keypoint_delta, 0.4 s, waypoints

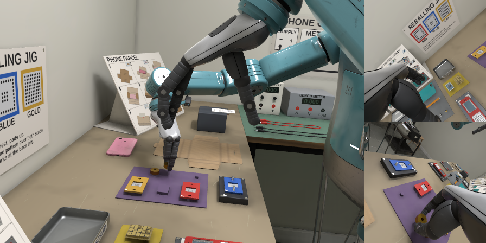R -12 340 818, 0 100 0, 23 0 -97, 10, tips 15 29 124, 15 63 126, 7 44 64. L 48 114 448, 8 100 0, 100 -8 -3, 96, tips 15 12 123, 21 -106 124, 4 -106 125. Base. Camera 374, 2 26 96, 100 -7 0

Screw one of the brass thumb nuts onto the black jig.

R548472467499500490502500511t501510497i502489497m500500499 L500500500
